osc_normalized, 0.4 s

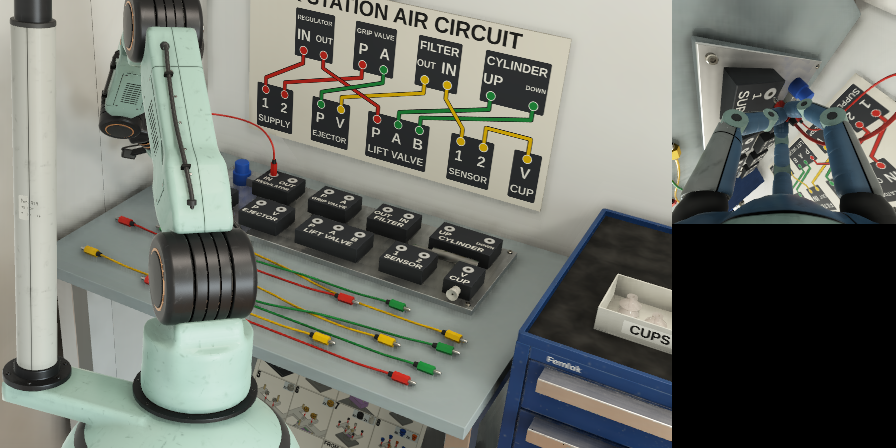R 568 274 83, 67 -29 -68, 64 -22 73, 1, tips 0 -4 141, 11 2 144, -11 2 144. Base. Camera -994 -445 934, 84 24 -49, 30 -95 6

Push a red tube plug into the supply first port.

[0.013, -0.008, -0.075, -0.011, 0.009, 0.000, 0.83, 0.000, 0.000, 0.000, 0.000, 0.000, 0.000, 0.000, 0.000, 0.000, 0.000, 0.000, 0.000]
